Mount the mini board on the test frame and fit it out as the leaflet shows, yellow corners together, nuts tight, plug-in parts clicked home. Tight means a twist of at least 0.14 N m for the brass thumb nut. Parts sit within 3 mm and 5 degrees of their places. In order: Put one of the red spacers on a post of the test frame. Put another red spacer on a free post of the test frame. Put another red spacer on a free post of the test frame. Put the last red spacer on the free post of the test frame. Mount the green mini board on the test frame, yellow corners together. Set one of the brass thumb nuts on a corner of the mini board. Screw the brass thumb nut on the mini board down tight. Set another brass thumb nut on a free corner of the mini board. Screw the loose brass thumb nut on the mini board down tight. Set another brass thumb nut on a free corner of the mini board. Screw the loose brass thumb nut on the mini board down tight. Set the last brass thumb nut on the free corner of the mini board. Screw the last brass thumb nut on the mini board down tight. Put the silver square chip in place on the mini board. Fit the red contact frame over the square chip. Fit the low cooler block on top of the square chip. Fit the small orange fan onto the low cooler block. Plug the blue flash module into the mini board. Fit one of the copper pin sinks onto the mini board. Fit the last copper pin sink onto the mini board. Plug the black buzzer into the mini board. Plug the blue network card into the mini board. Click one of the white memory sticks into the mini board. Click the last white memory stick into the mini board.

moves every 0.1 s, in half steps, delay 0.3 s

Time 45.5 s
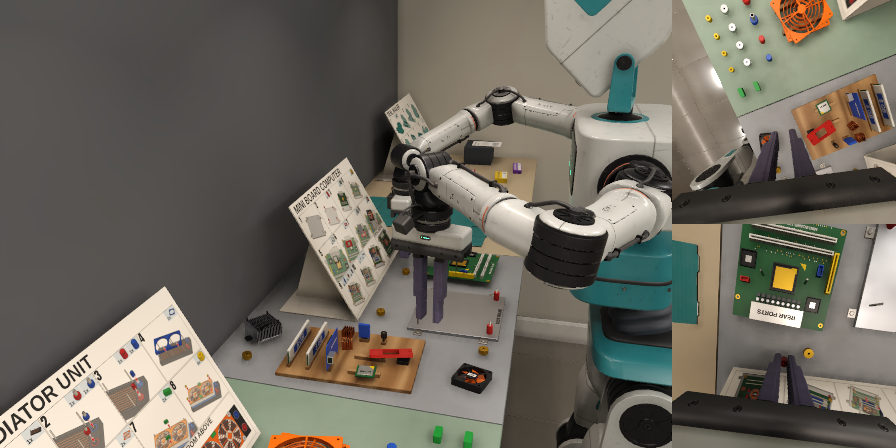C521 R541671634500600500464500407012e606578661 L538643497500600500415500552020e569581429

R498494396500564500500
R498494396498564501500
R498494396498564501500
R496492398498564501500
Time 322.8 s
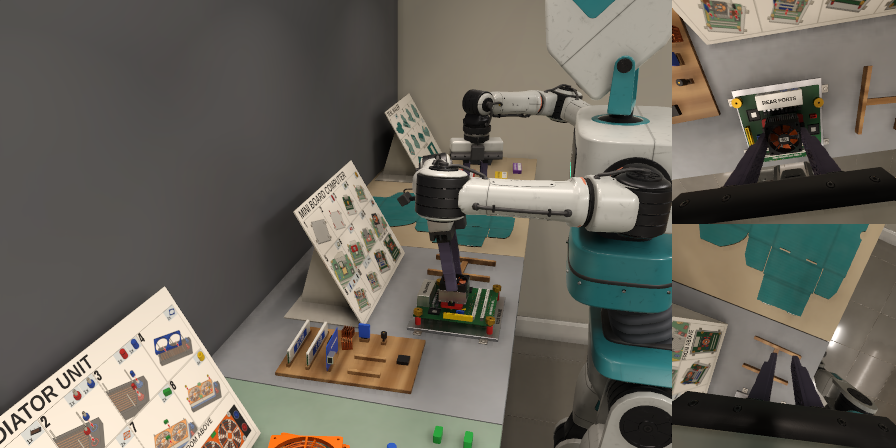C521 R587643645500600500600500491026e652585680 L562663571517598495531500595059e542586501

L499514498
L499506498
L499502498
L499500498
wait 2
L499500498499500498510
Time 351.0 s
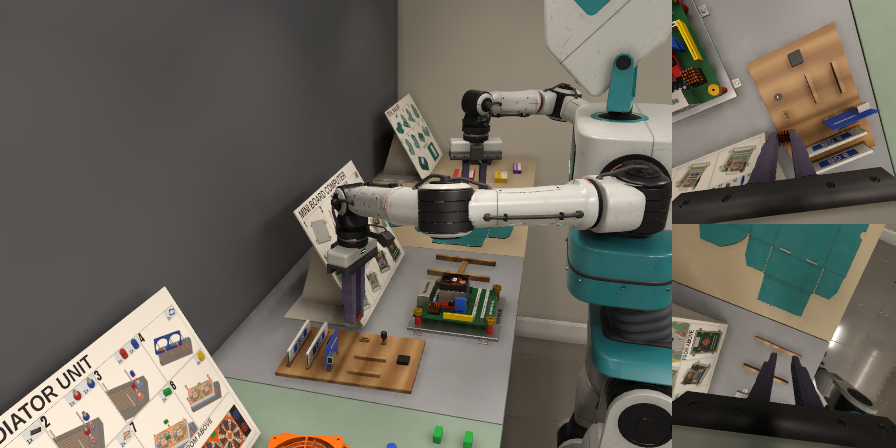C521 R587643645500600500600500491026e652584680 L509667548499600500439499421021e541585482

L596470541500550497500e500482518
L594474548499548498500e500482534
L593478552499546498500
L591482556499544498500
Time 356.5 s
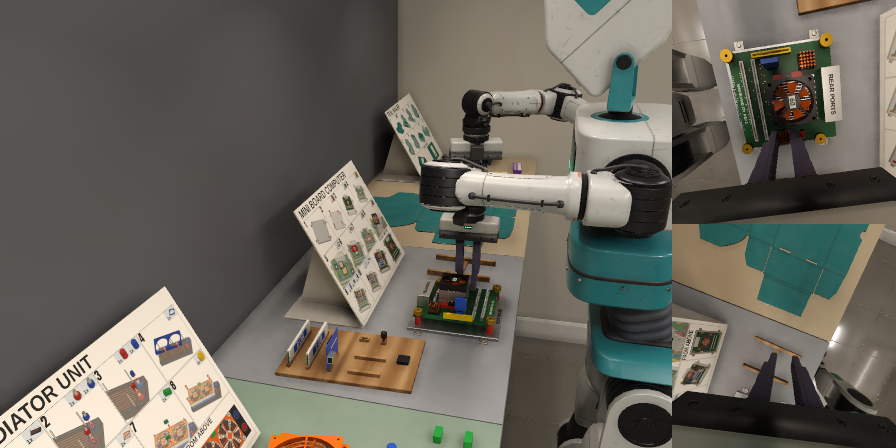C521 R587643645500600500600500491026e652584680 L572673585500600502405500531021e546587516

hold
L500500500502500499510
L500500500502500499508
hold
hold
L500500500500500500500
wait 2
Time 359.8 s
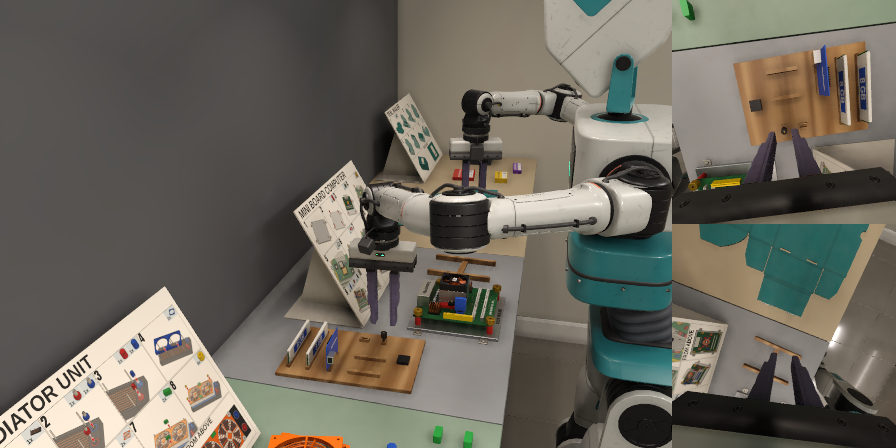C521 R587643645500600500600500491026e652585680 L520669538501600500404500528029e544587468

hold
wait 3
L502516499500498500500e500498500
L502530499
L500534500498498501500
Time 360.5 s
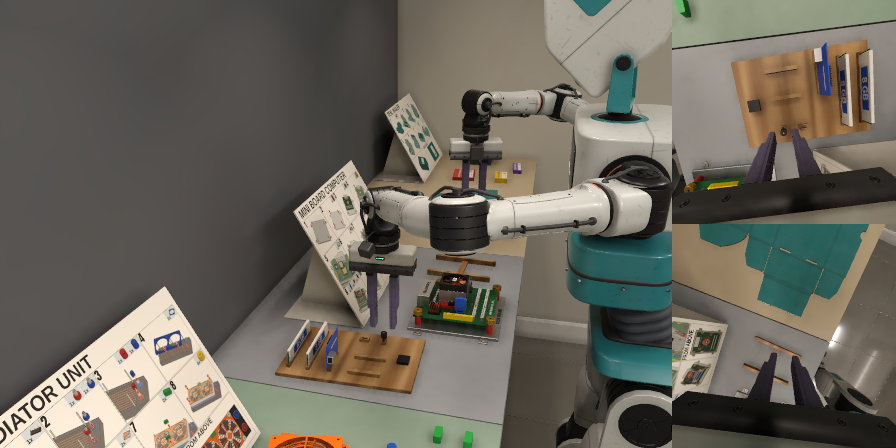C521 R587643645500600500600500491026e652585680 L520669538500600500404500528029e544587468

L500528500
L500516500
hold
hold
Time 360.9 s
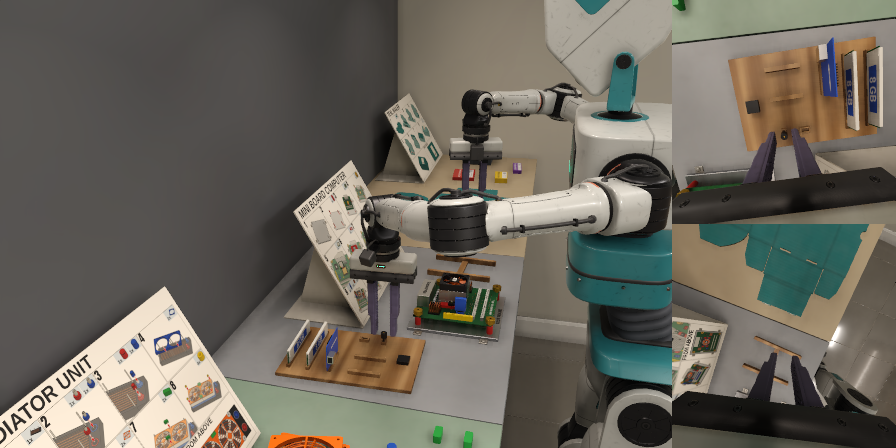C521 R587643645500600500600500491026e652584680 L520675538500600499404500527029e543589469

hold
L498498501502500499471
hold
hold
L500500500500502500500
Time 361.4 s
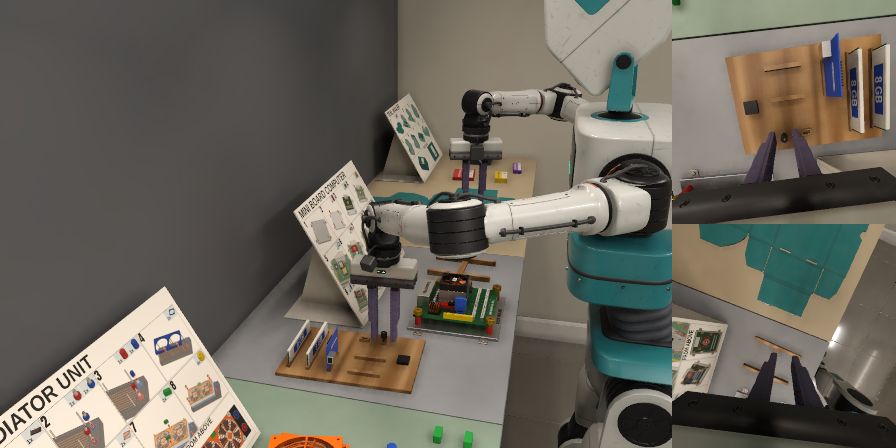C521 R587643645500600500600500491026e652584680 L520677538500600500404500527029e543589469

hold
hold
hold
hold
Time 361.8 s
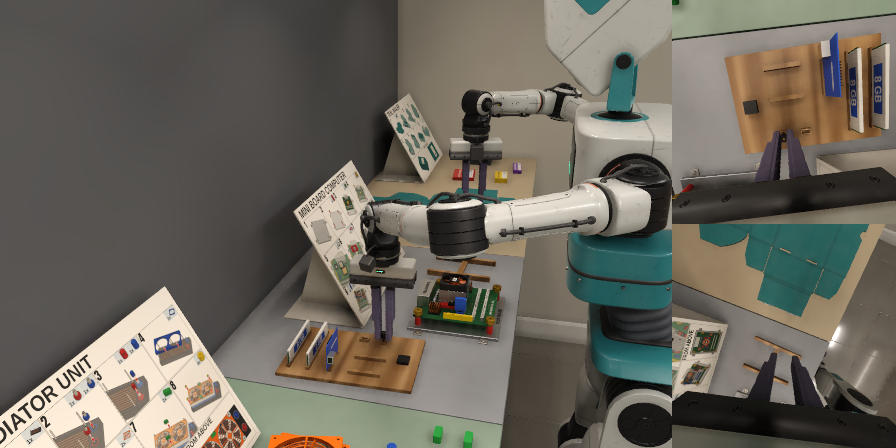C521 R587643645500600500600500491026e652584680 L520676538500600500404500528011e543589469

L500478500
L504454505
L522444526
L542446546
L555452561e493472541
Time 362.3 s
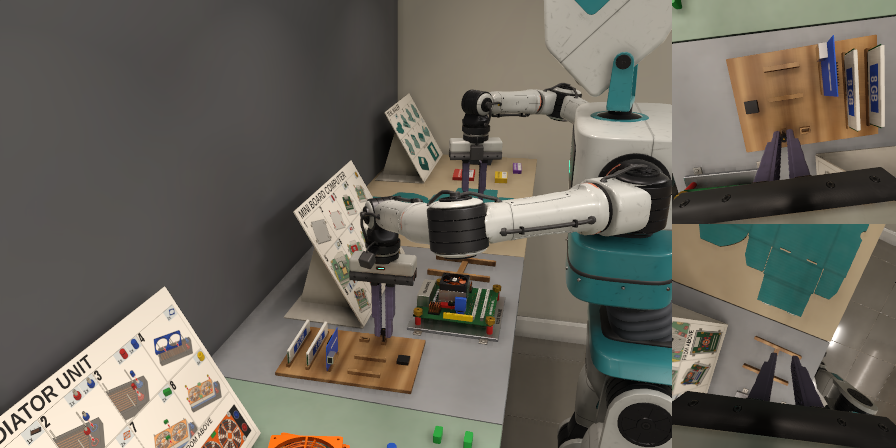C521 R587643645500600500600500491026e652584680 L520671538500600500404500528011e543587469

L561458571500502500500e492474555
L566460573e493480559
L566460573502502499500e497476564
L564462571
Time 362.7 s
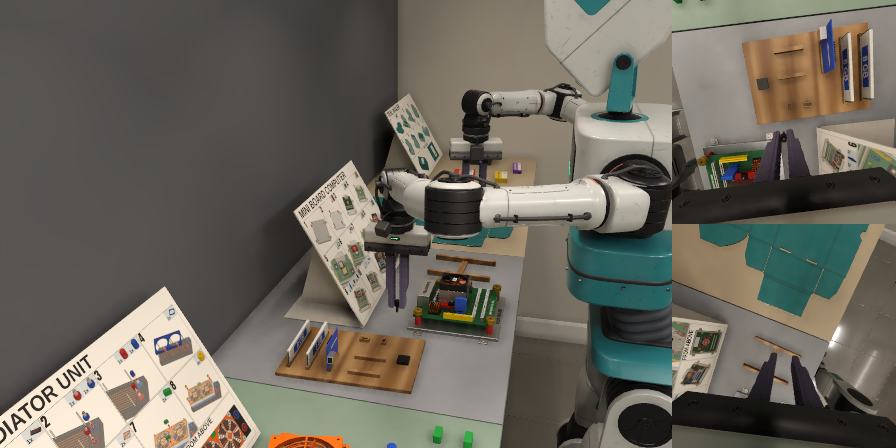C521 R587643645500600500600500491026e652584680 L531661551500600500404500528011e542582477

L563462573500504500500
L563462573
L566464573
L566474573502502499500
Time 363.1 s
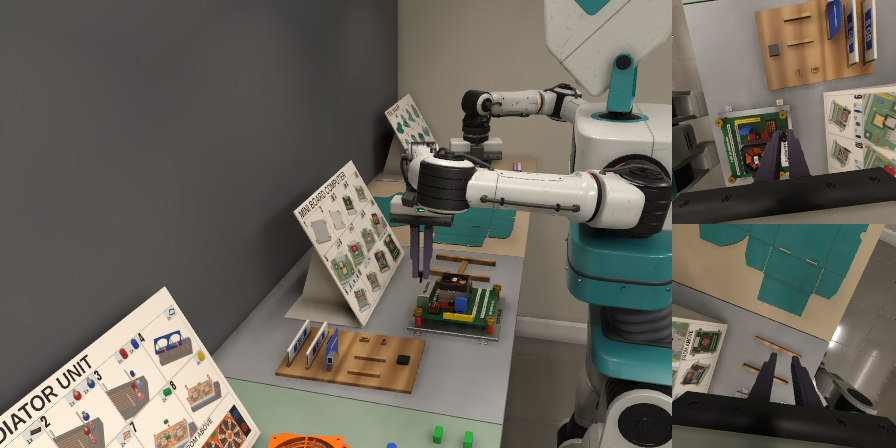C521 R587643645500600500600500491026e652584680 L546652567500600500405500530011e542577493

L563492570e519492574
L546532553e515510561
L527568532e507532539
L512576514e501538520
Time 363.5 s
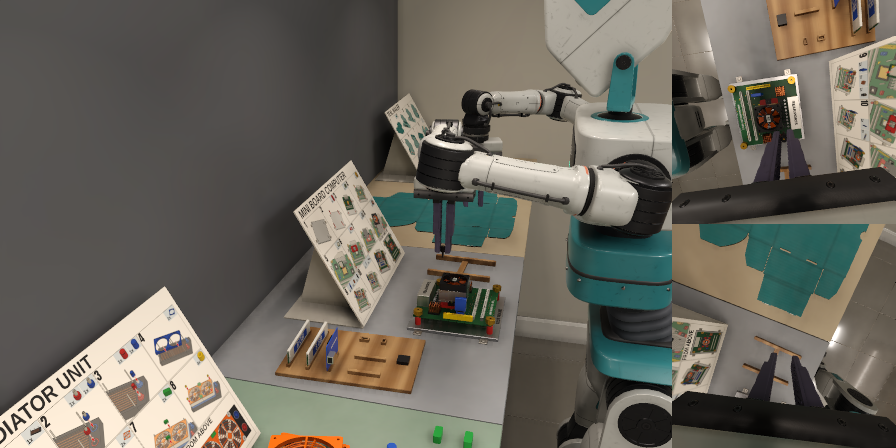C521 R587643645500600500600500491026e652584680 L560647583500600500405500531011e545574510

L503566503
L500548500
L500532500
L500516500
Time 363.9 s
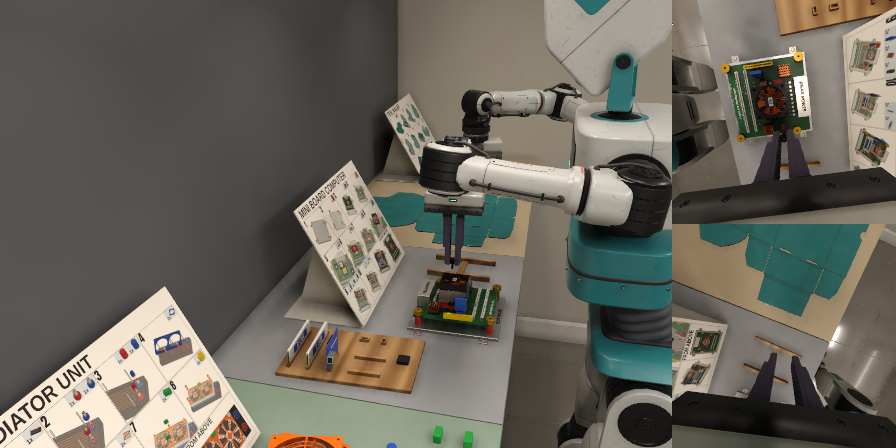C521 R587643645500600500600500491026e652584680 L564661588500600500405500531011e546581516

hold
hold
hold
hold
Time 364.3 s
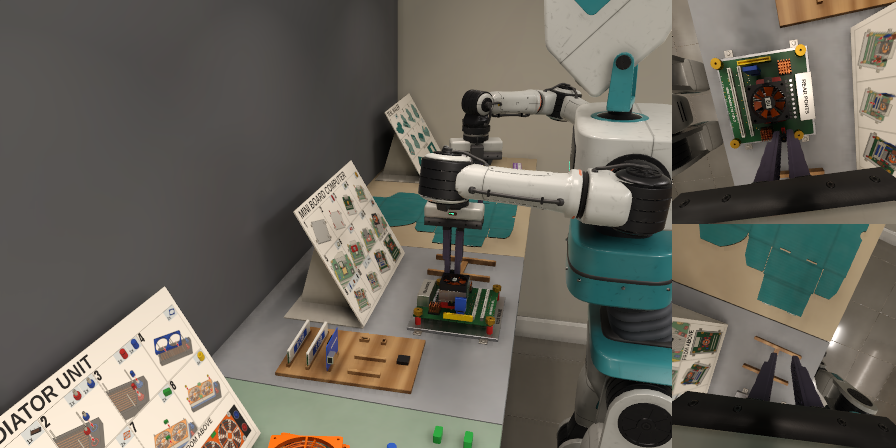C521 R587643645500600500600500491026e652584680 L564666588500600501405500531011e546584516

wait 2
L500502500
L500506500
L500508500499502498500
L500508500
L500510500
L500510500
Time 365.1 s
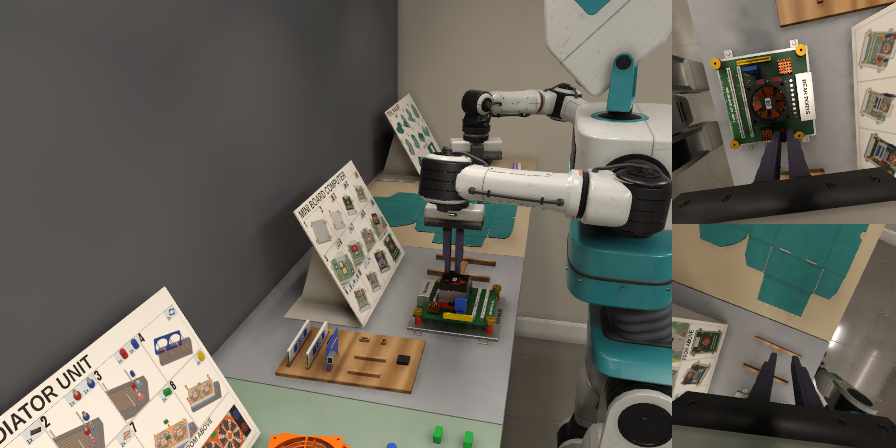C521 R587643645500600500600500491026e652584680 L564667588501600500405501532011e546584516

L500510500
L500510500
L500510500
L500510500
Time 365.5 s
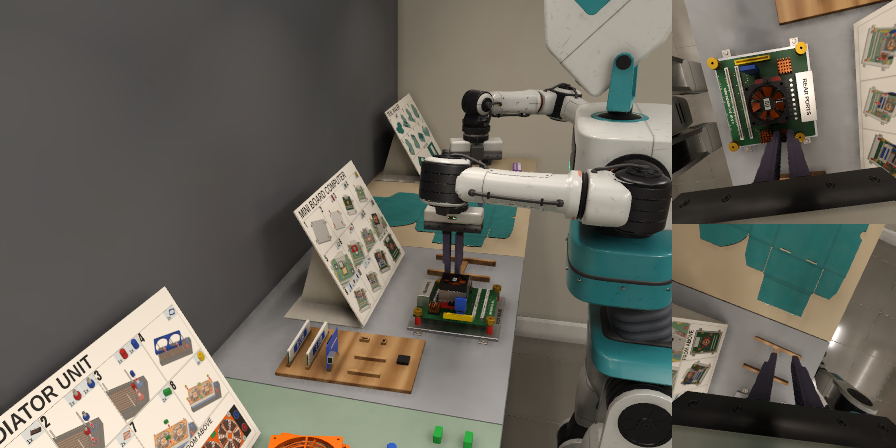C521 R587643645500600500600500491026e652584680 L564669587501600500405501532011e546586516

L500508500
hold
hold
L500510500
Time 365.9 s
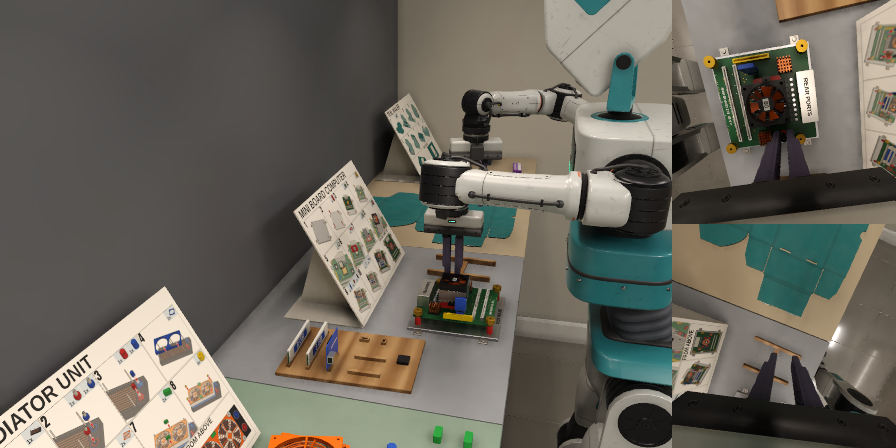C521 R587643645500600500600500491026e652584680 L564670588501600500405501532011e546586516

L500514500
L500516500
L499520498
L499524498500500500500
L499528498
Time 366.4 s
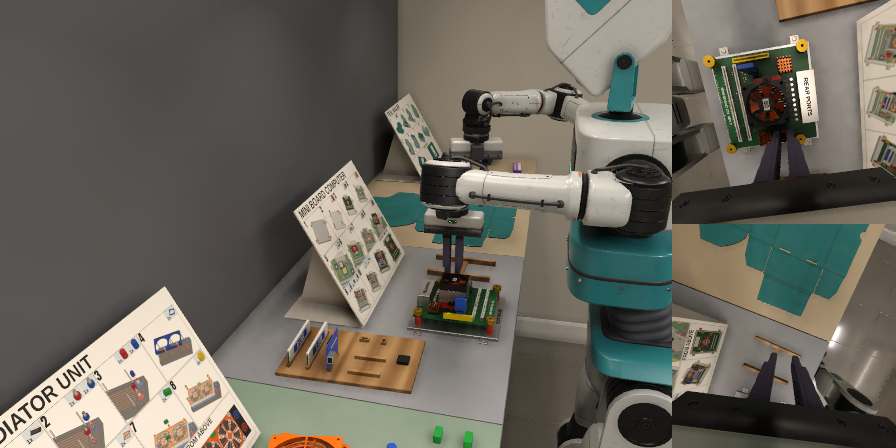C521 R587643645500600500600500491026e652584680 L564671588500600500405500532011e546587516

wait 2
L499522498
L499516498
L499508498
L500504500
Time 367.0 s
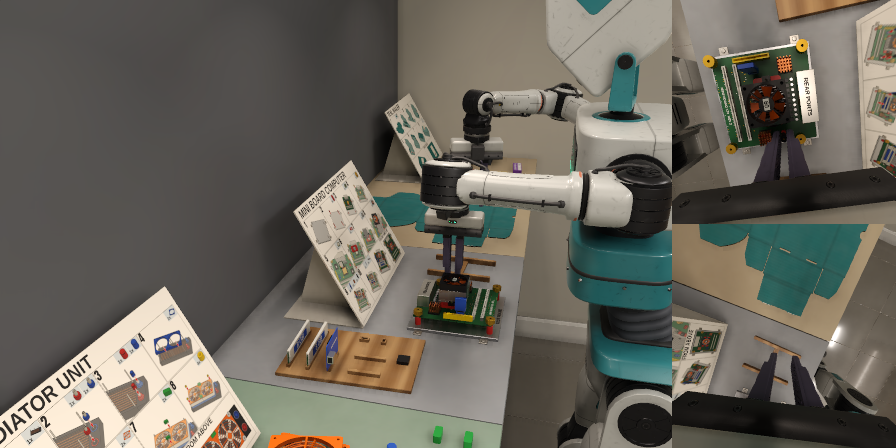C521 R587643644500600500600500491026e652584680 L564671588500600500405500532011e546587516

L500502500
hold
hold
L500502500500500500510
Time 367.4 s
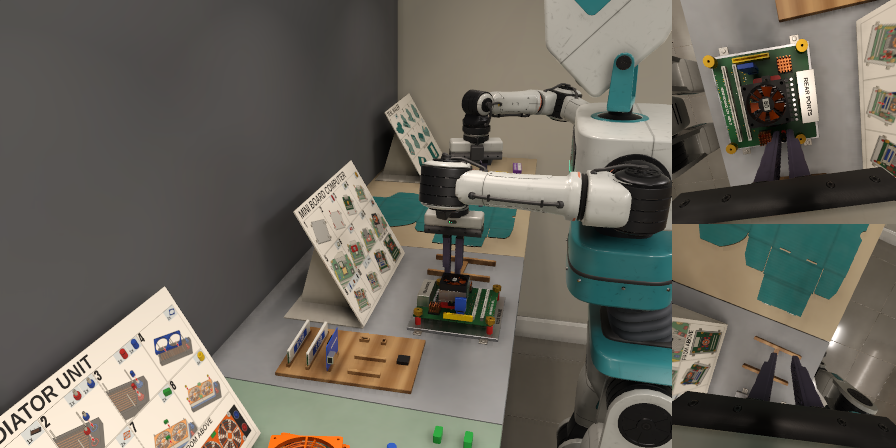C521 R587643645500600500600500491026e652584680 L564671588500600500405500532011e546587516

L500502500500500500509
hold
hold
hold
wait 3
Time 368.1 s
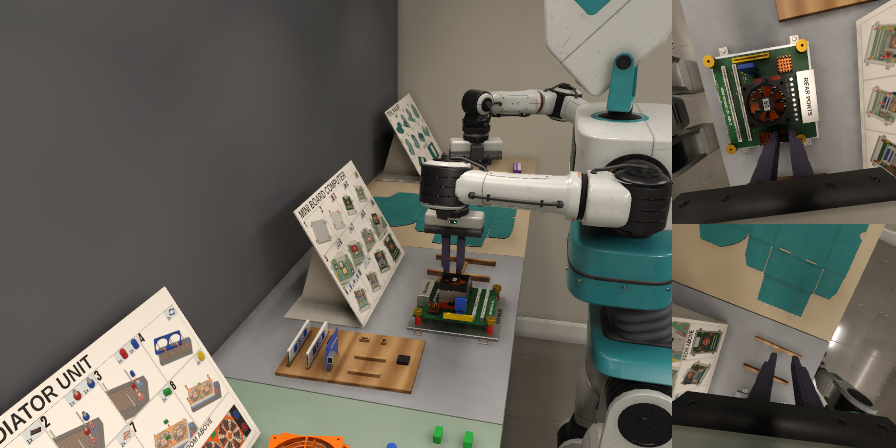C521 R587643645500600500600500491026e652584680 L564671588500600500405500532020e546587516

L500478500
L497454497e500466497
L488436489e497456484
L476430478500500500504
L456450459
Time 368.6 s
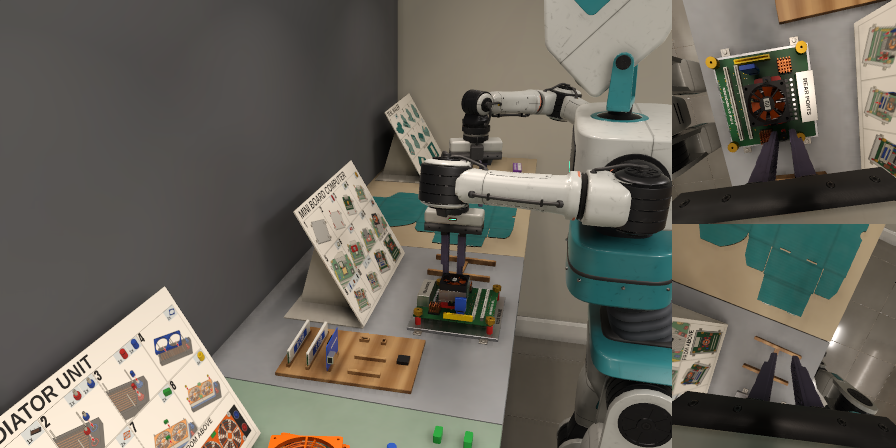C521 R587643645500600500600500491026e652584680 L564666587500600500405500532020e546583516

L436476441
L430492434499498498500
L427498434
L428500432498498501500e492500430
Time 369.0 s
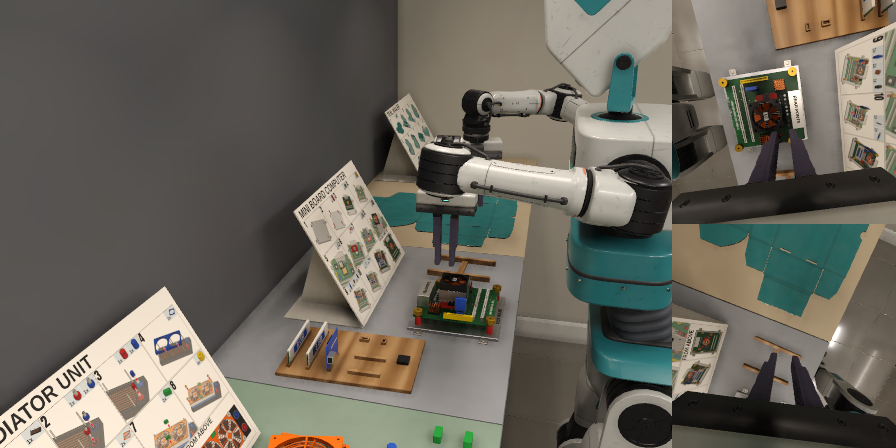C521 R587643645500600500600500491026e652584680 L555655579500600501405500532024e543578505

L427500431e496498435
L426500432500498500500e500496436
L426500432
L427498434498498501500
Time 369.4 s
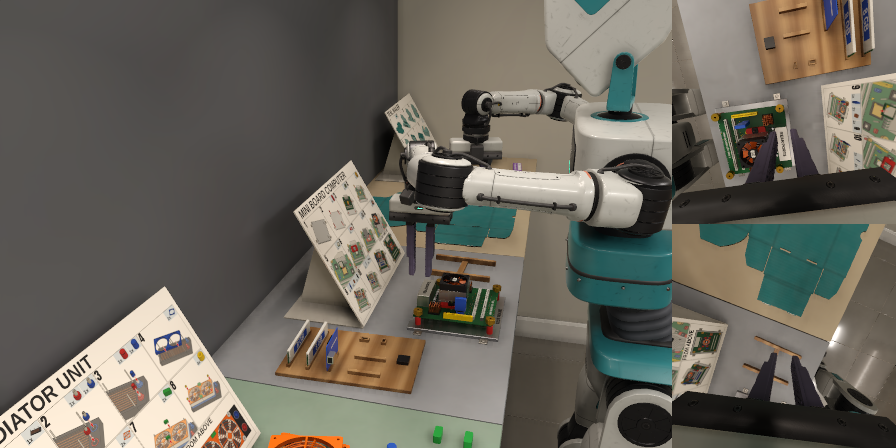C521 R587643645500600500600500491026e652584680 L538654564500600500405500531024e541578489

L427498434498498501500
L426500432
L426500432498498501500
L427500434e508498467
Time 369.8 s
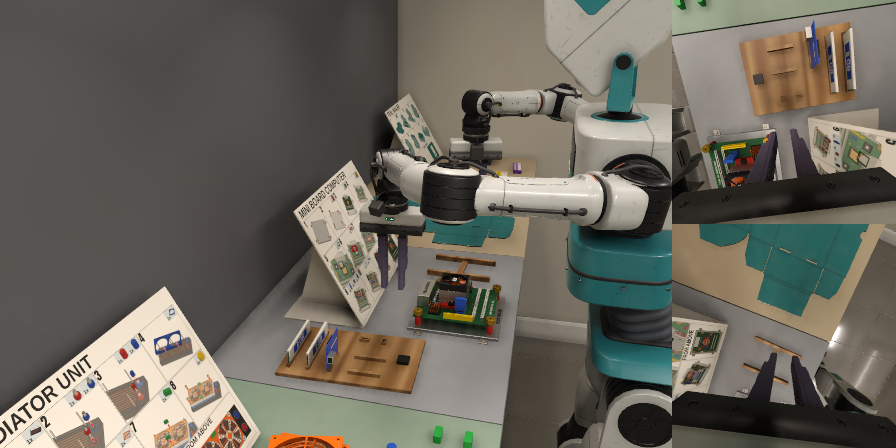C521 R587643645500600500600500491026e652584680 L522654549500600500404500529024e542579476

L427498434500498500500
L430498434
L436502439498498501500
L448512452
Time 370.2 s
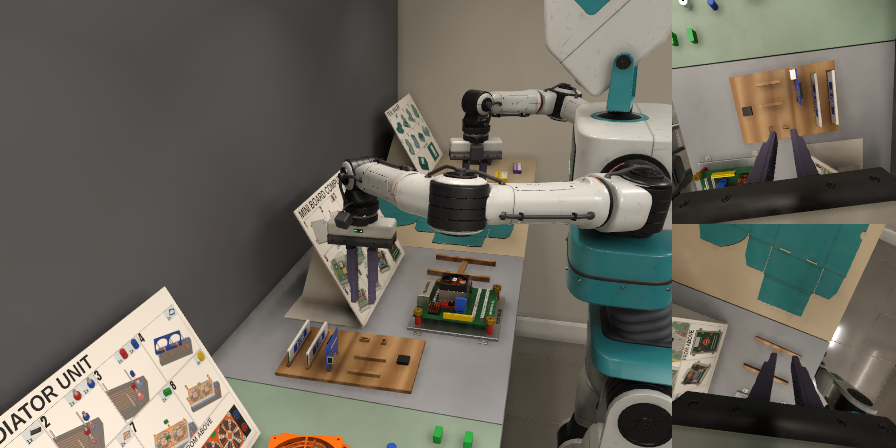C521 R587643645500600500600500491026e652584680 L506654533501600500404500528024e544580469

L461522467
L479528481
L491526492
L497516497
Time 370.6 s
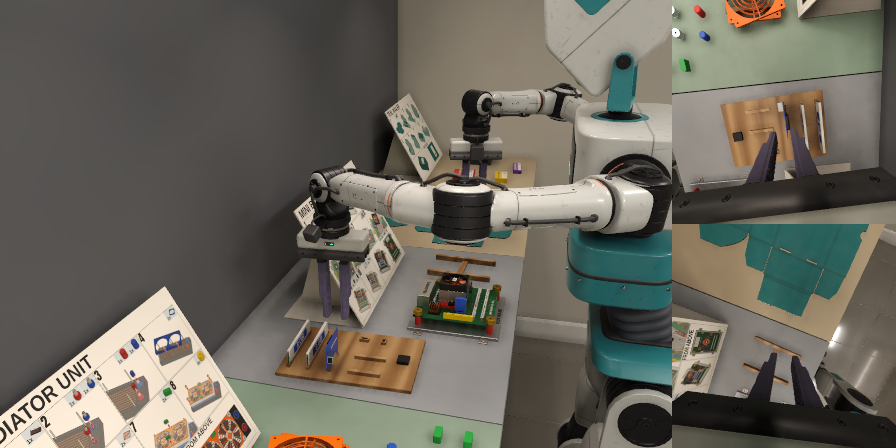C521 R587643645500600500600500491026e652584680 L494656522501600500404501527024e544583467

hold
L501500502
hold
hold
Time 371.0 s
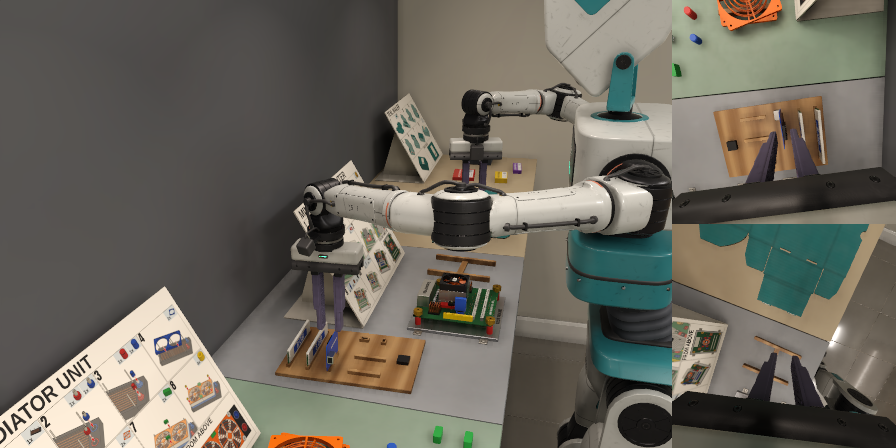C521 R587643645500600500600500491026e652584680 L493660521500600500404500527024e544584467

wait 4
L501512502
L501526502503500500500
L501532502e498506501
L500530500e497506505
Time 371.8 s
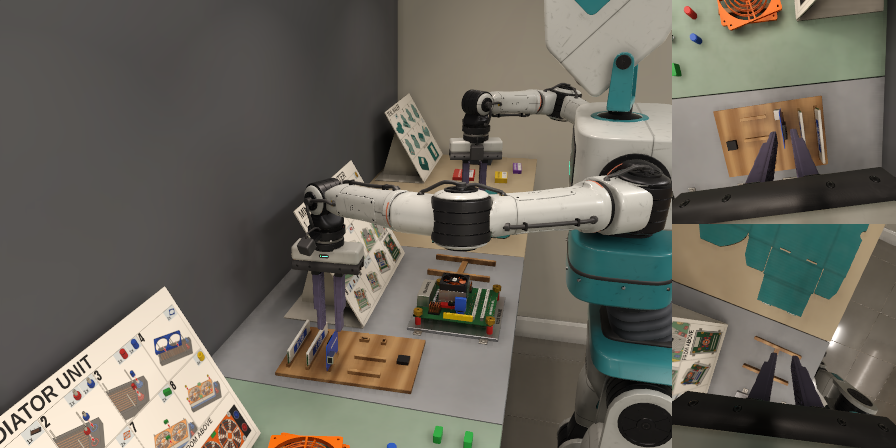C521 R587643645500600500600500491026e652584680 L493661522500600500404500527024e544585467

L500526500
L500522500
L500512500
hold
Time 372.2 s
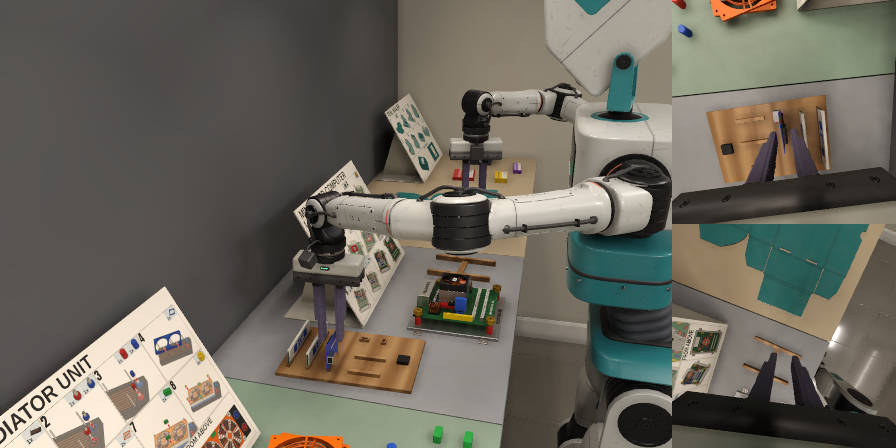C521 R587643645500600500600500491026e652584680 L493668522500600501404500527024e544587467

hold
hold
L500498500497502500476
hold
hold
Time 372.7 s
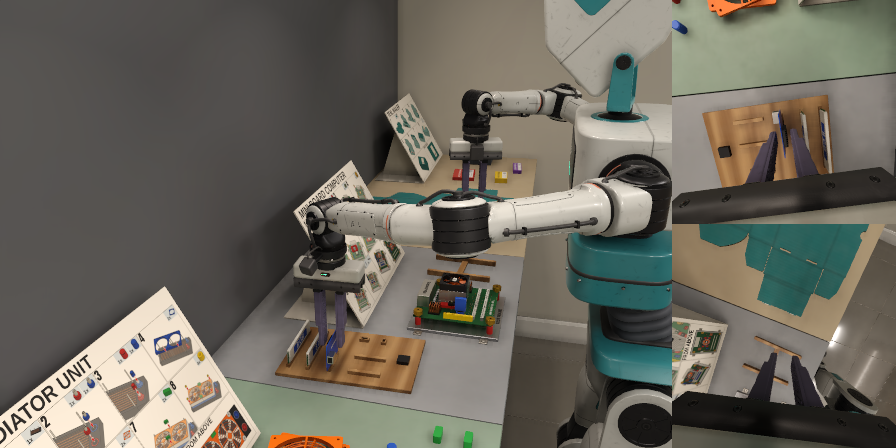C521 R587643645500600500600500491026e652584680 L493669522500600501404500527024e544588467

hold
hold
hold
hold
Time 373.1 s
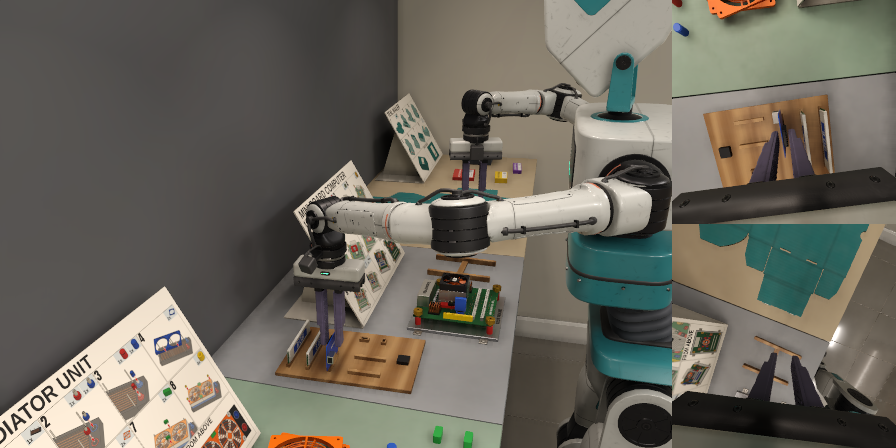C521 R587643645500600500600500491026e652584680 L493669522500600499404500528006e544587468

hold
hold
L501476502
L507452502500504500500
L533446514500518500500
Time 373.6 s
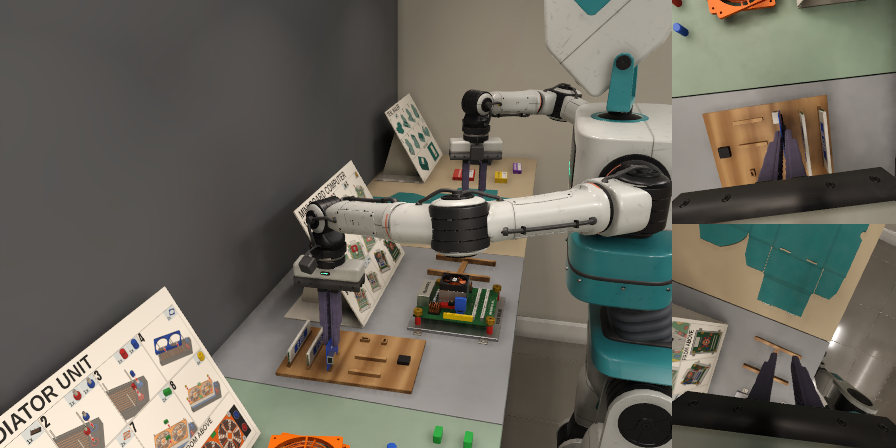C521 R587643645500600500600500491026e652584680 L493669522500600500404500528006e544587468

L565452526500534500500
L584466533500552500500
L594478538500568497500e505484488
L599484538500574497500e503484495
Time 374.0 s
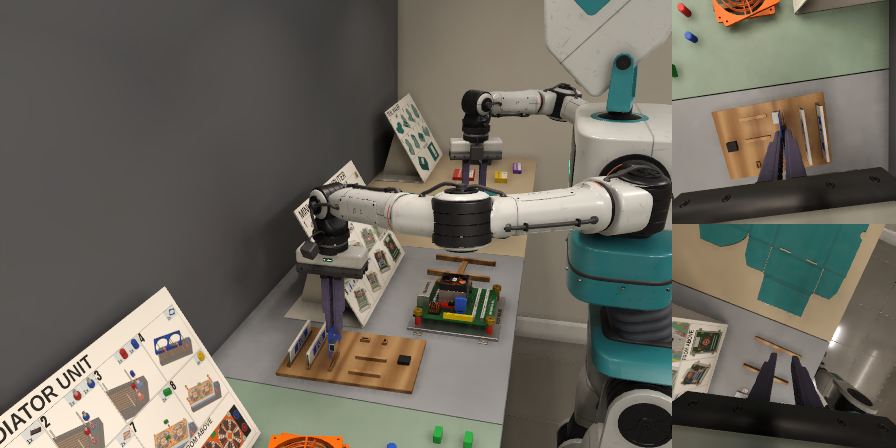C521 R587643645500600500600500491026e652584680 L498660524499600500407500537006e545583464

L599484541500576497500e502488499
L601484540500576497500e498492510
L599484541499576498500e494492518
L599484541500576500500e494488524
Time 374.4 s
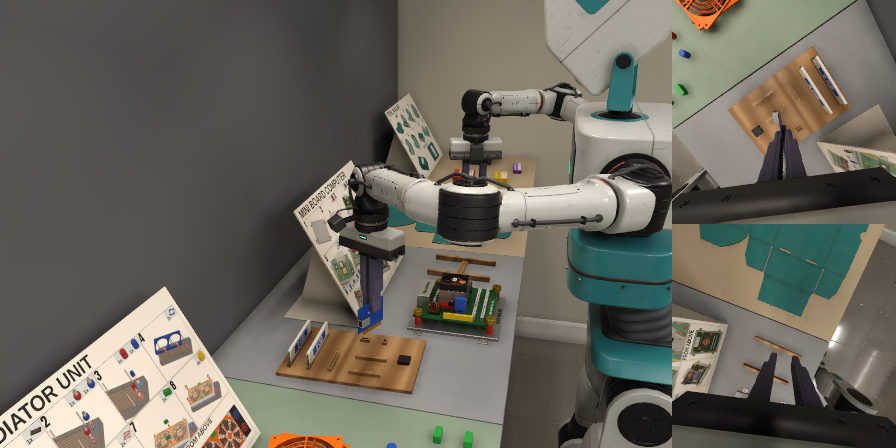C521 R587643645500600500600500491026e652584680 L519655532499600500438499578006e546580462

L599484541502574499500
L598486540500572497500
L591492538500566497500
L572514528500542500500
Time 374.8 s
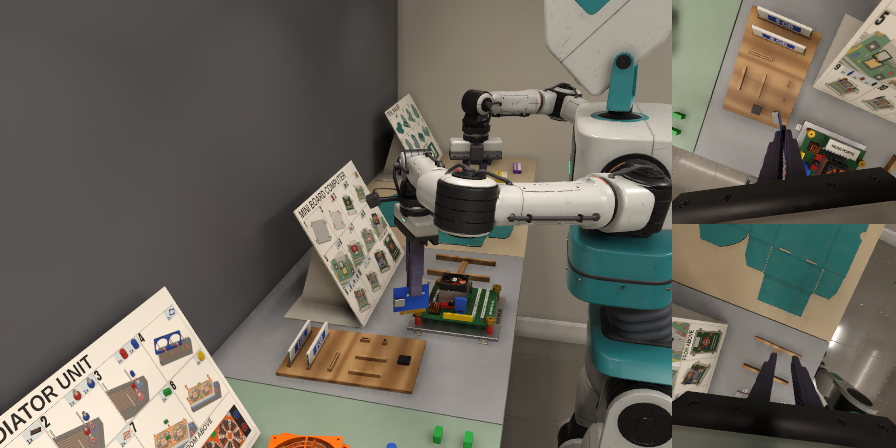C521 R587643645500600500600500491026e652584680 L541651541499600500492500600006e545577468

L548534519500516500500
L525538510
L508532503
L503518500
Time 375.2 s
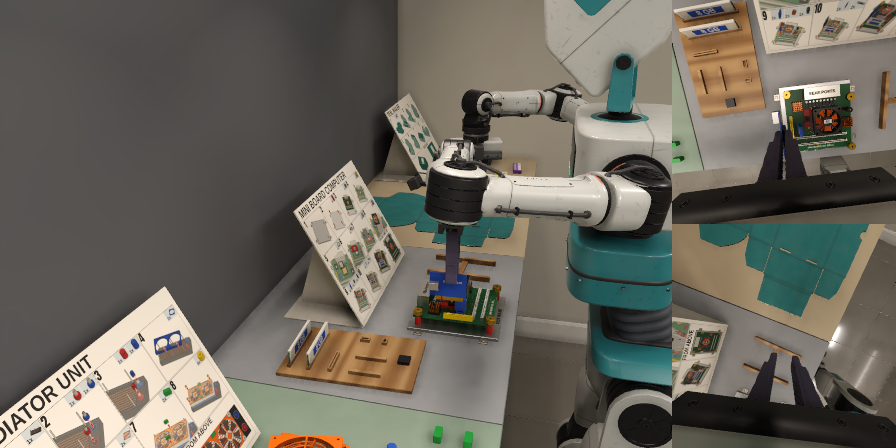C521 R587643645500600500600500491026e652584680 L559652549499600500532501595006e542578477

hold
hold
hold
hold
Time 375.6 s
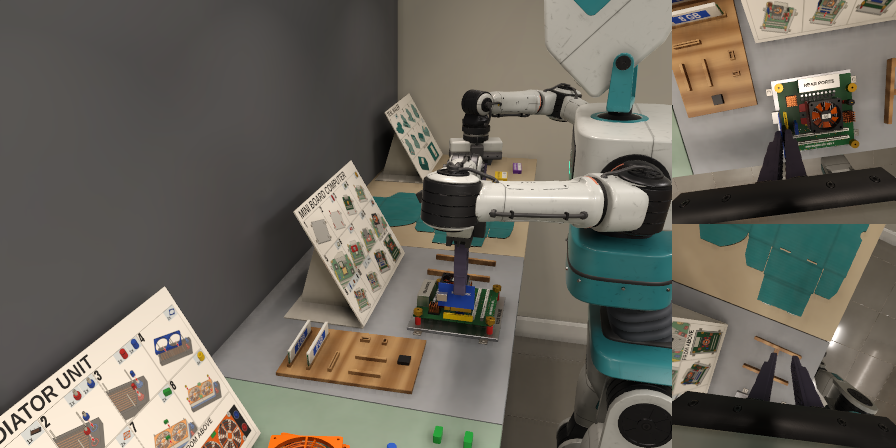C521 R587643645500600500600500491026e652584680 L561657550499600500532500595006e542581478

hold
L500500503
L500502506502500499500
L502504509e500494506
L502504509502500499500e500494506
L501506507e498504504
L500508503e498508501
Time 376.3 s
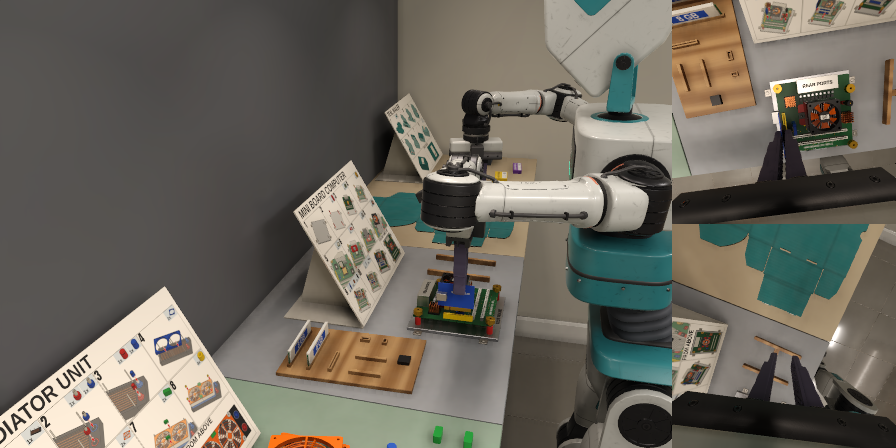C521 R587643645500600500600500491026e652584680 L561658551500600501532499595006e542580478

L500508500e500504503
L500510500
L501510502
L500510500
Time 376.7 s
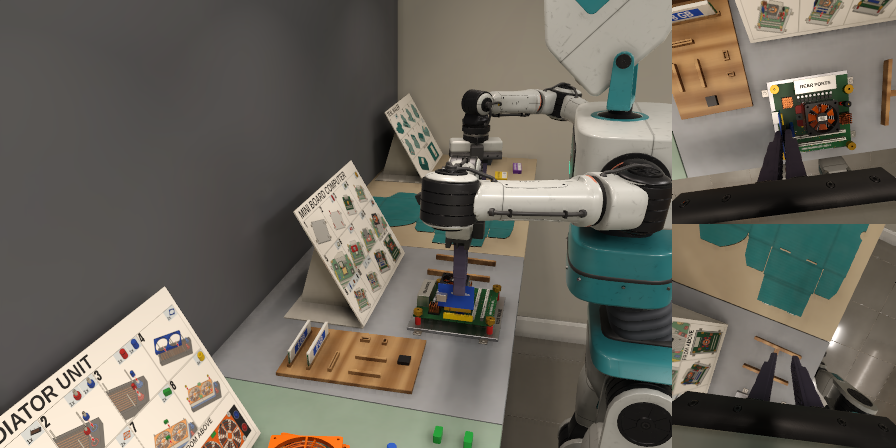C521 R587643645500600500600500491026e652584680 L562659552501600501531499595006e542581479

L500508500
L498508501
L498512501
L498498501
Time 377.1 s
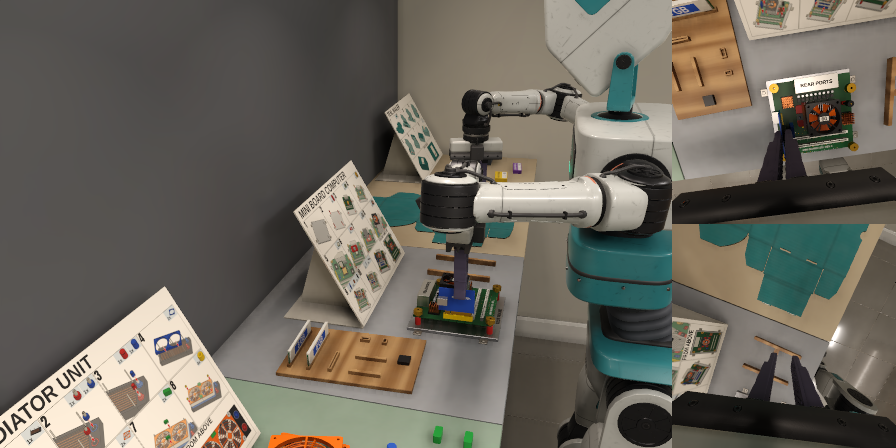C521 R587643645500600500600500491026e652584680 L562661552501600501532499595006e542582479

L497498500
hold
hold
hold
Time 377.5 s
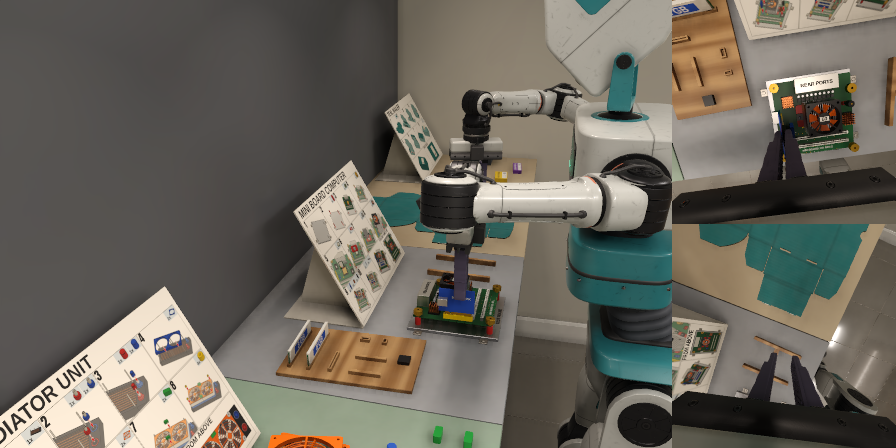C521 R587643645500600500600500491026e652584680 L562661552501600501532499595006e542583479

hold
L498504501
L498508501
L497514500
L497520500
L497524500
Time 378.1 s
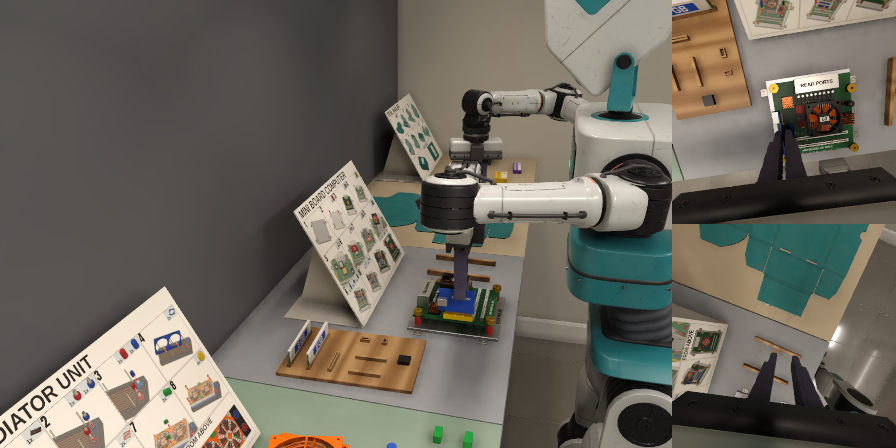C521 R587643645500600500600500491026e652584680 L562662552501600501532499595006e542583480

L497526500
L497532500
L497534500
L497530500
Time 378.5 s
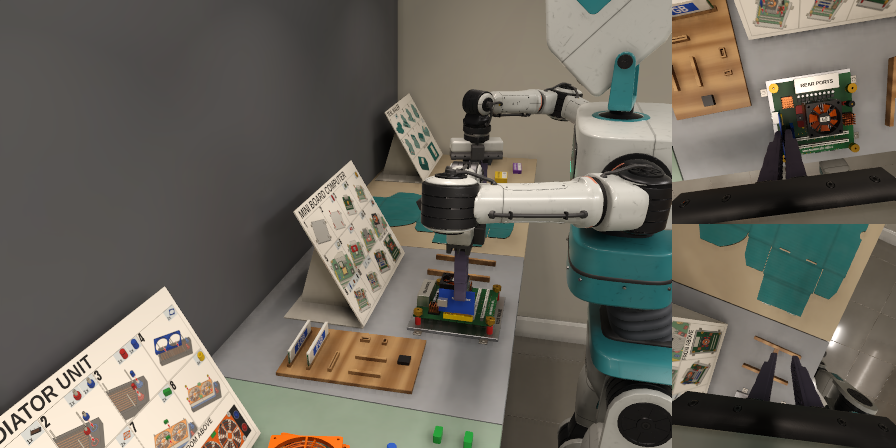C521 R587643645500600500600500491026e652584680 L562662552500600501532499595006e541583480

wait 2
L496522498
L496514498
L496508498
L496502498
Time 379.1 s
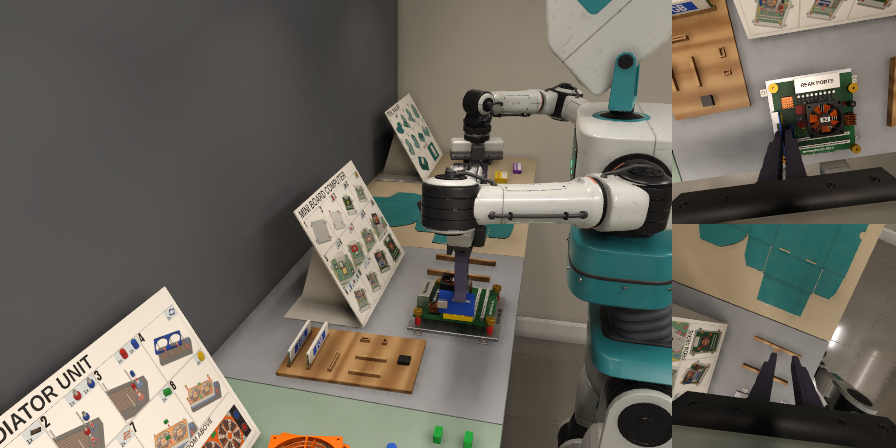C521 R587643645500600500600500491026e652584680 L562663552500600501532499595006e541584480

L497500500
hold
hold
L500500500
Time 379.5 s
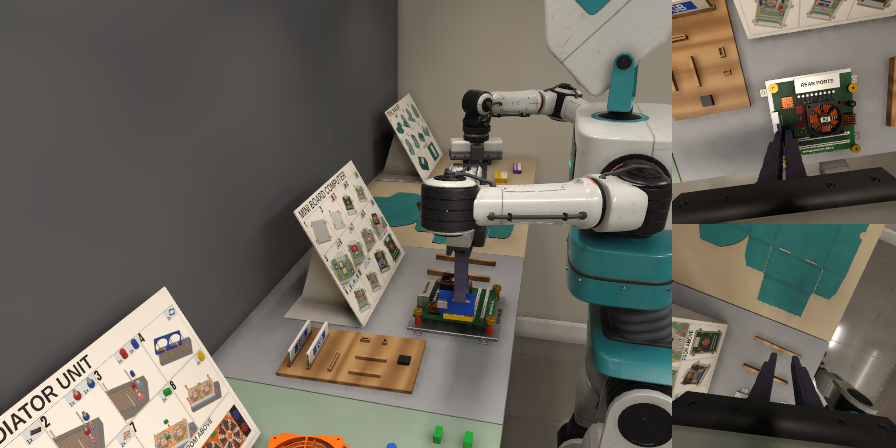C521 R587643645500600500600500491026e652584680 L562663552500600501532499595006e541584479

hold
hold
hold
L500500500500500500510
L500500500500500500505
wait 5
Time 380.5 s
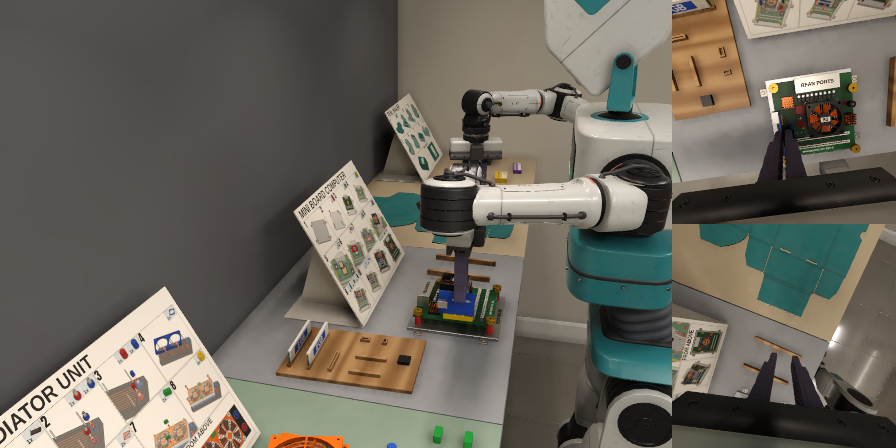C521 R587643645500600500600500491026e652584680 L562663552500600501532499595016e541584480

hold
L499478498
L493456498500498500514
L478446496500494500500
L457450490500486500500
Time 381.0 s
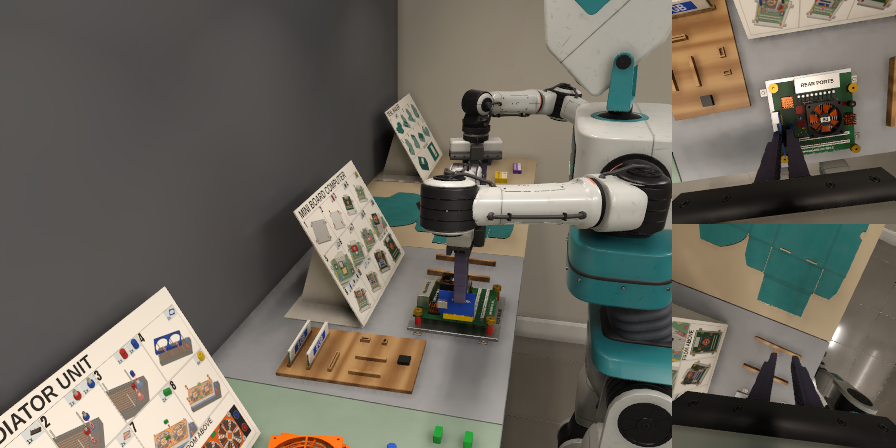C521 R587643645500600500600500491026e652584680 L562661552500600501532499595011e542583479

L432476482500466500500
L412506478499446498500
L405520476499438498500e505508475
L402520476500438500500e504506480
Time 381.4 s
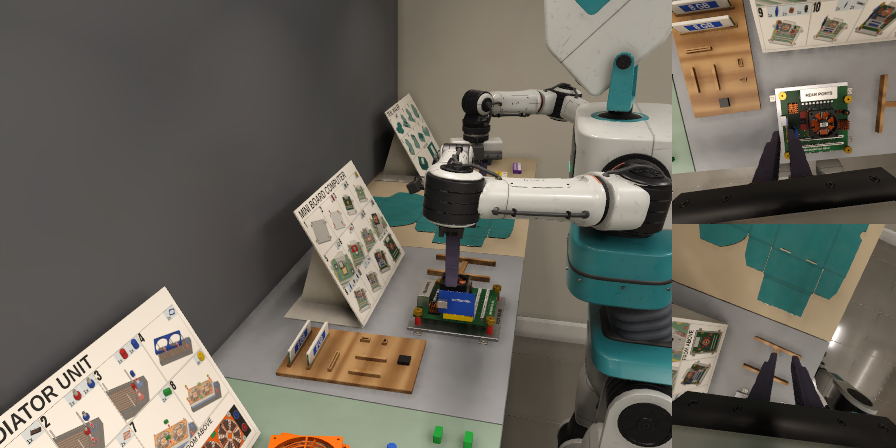C521 R587643645500600500600500491026e652584680 L553651549500600501518499598025e543579474

L402518476498438501500e502508487
L404520475498438501500e500510494
L405520476498438501500
L404520477498438501500
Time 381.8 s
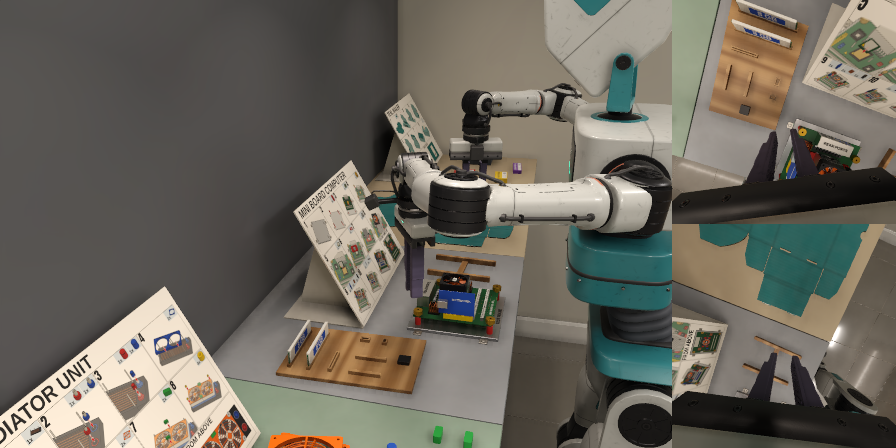C521 R587643645500600500600500491026e652584680 L531656544501600501470500596025e544581470

L404520477500440503500
L404518477500440503500
L407518478501440502500
L414518480498444501500e495506536
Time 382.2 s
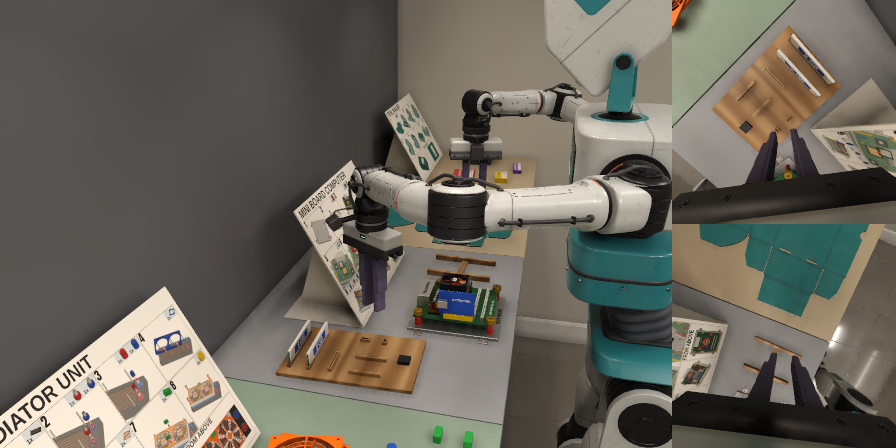C521 R587643645500600500600500491026e652584680 L510660538501600500430500571025e543584471

L426516482498454501500
L439512487500464503500
L461518491500480503500
L479520497
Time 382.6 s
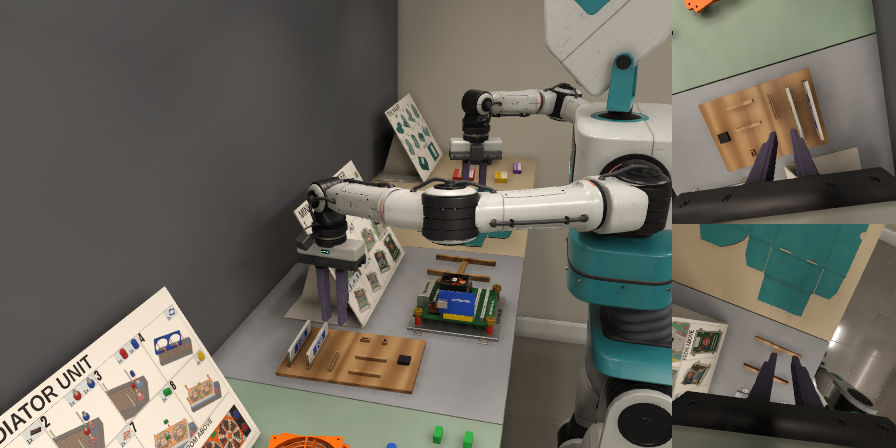C521 R586643645500600500600500491026e652584680 L491664533501600500407501536025e541586479

hold
L498502501
hold
hold
